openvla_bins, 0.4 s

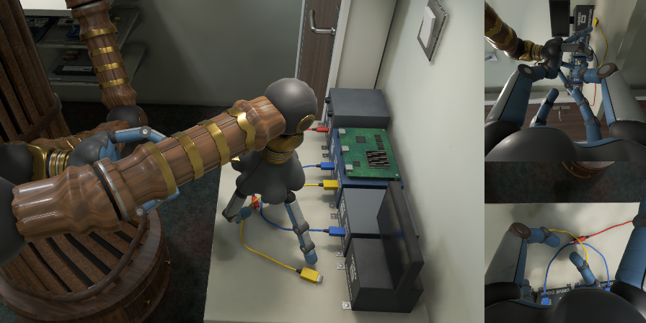R 27 90 831, -14 60 79, 74 -46 49, 33, tips 0 -26 163, 146 0 157, 0 26 163, -146 0 158. L -129 20 761, 100 6 0, -6 100 -2, 48, tips 0 34 178, 33 0 179, 0 -34 179, -34 0 179. Camera 679, 0 -72 -69

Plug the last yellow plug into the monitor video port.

126 138 130 128 128 128 43 128 128 128 128 128 128 128 128 128 128 128 128 128 128 128 128 128 128 62 128 128 128 128 128 128 128 128 128 128 128 128
